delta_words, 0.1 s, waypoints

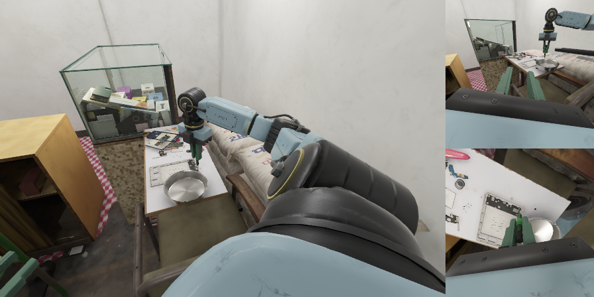R -96 423 568, -1 100 0, 83 1 -55, 12. L -363 363 165, 18 0 98, 95 26 -18, 30. Camera 1236, 0 57 82, 100 0 0

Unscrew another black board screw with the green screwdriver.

R down 1 away 1 cw 37 close 12 L near 1 tipleft 1 open 1
